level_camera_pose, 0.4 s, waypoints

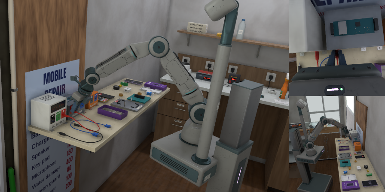R -300 590 1365, -40 91 15, 38 1 92, 11. Camera 1548, 4 33 94, 99 -12 0
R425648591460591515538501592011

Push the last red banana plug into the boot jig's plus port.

R426648591460590516538501592022
